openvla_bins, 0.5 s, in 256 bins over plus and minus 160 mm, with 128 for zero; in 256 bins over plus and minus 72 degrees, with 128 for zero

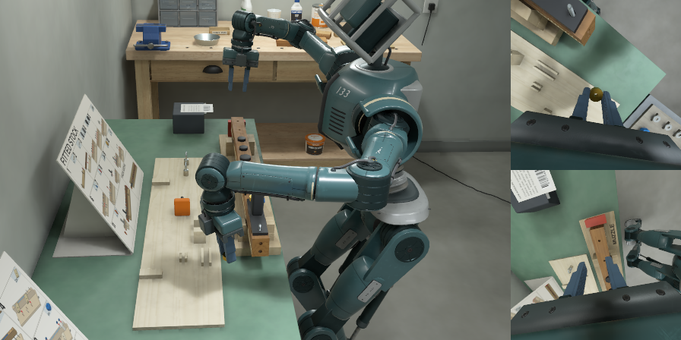R -57 -266 1901, -11 92 37, 99 7 12, 35. L -60 179 1281, 11 84 53, 47 43 -77, 22. Base. Camera 1733, 3 -88 -47

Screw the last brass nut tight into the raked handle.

128 128 128 128 128 128 81 159 84 163 131 70 97 2 128 128 128
